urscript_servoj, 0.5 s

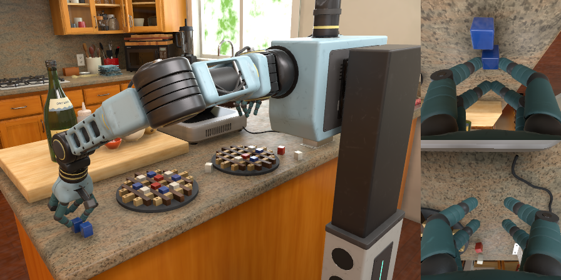R joints 102 43 -111 85 -80 78 -52, 534 -233 120, -1 0 -100, 3 -100 0, 34, tips 19 -25 131, 19 25 131, -19 25 131, -19 -25 131. L joints 78 110 -104 101 -88 42 83, 350 584 37, 37 3 -93, -7 100 0, 17, tips 18 16 131, 19 -17 131, -19 -6 127, -19 7 127. Torso joints 792. Base. Camera -426 784 469, 73 -61 -32, -65 -76 -2
servoj([1.7747, 0.7515, -1.9389, 1.4912, -1.3985, 1.3605, -0.9034]) # right
rq_move(177) # right
set_thumb([0.019, -0.025, 0.131]) # right
set_index([0.019, 0.025, 0.131]) # right
set_middle([-0.019, 0.025, 0.131]) # right
set_ring([-0.019, -0.025, 0.131]) # right
servoj([1.3588, 1.9263, -1.8129, 1.7642, -1.5320, 0.7409, 1.4421]) # left
rq_move(216) # left
set_thumb([0.018, 0.016, 0.131]) # left
set_index([0.019, -0.017, 0.131]) # left
set_middle([-0.019, -0.006, 0.127]) # left
set_ring([-0.019, 0.007, 0.127]) # left
set_torso([0.792])
set_base([0.000, 0.000, 0.0000])

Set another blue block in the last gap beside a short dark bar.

servoj([1.7714, 0.7512, -1.9402, 1.4906, -1.4002, 1.3564, -0.9037]) # right
set_middle([-0.019, 0.024, 0.130]) # right
servoj([1.4058, 1.9977, -1.6724, 1.9004, -1.5772, 0.9545, 1.4130]) # left
rq_move(250) # left
set_thumb([0.018, 0.010, 0.129]) # left
set_index([0.019, -0.007, 0.127]) # left
set_middle([-0.019, -0.008, 0.127]) # left
set_ring([-0.019, 0.009, 0.128]) # left
set_torso([0.794])
set_base([0.000, 0.000, 0.0005])
